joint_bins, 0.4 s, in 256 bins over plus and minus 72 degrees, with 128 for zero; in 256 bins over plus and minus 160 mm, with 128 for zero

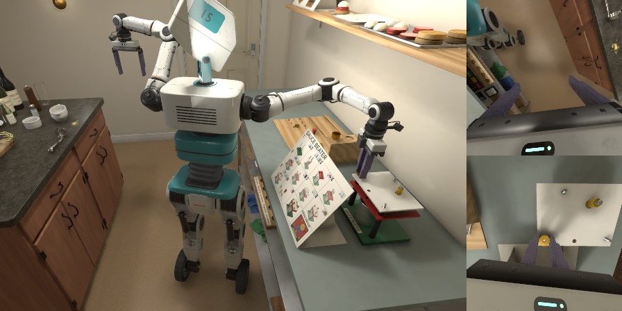R joints 109 59 68 94 80 95 -75, -77 -662 188, 0 0 -100, -98 -17 0, 27. L joints 138 -9 93 86 43 97 101, 329 502 383, 0 0 -100, 0 100 0, 128. Torso joints 398. Base. Camera -992 -357 835, 81 18 -56, 21 -98 -1

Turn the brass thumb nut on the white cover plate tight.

123 129 130 128 131 131 212 0 128 128 128 128 128 128 128 255 127 128 128 128
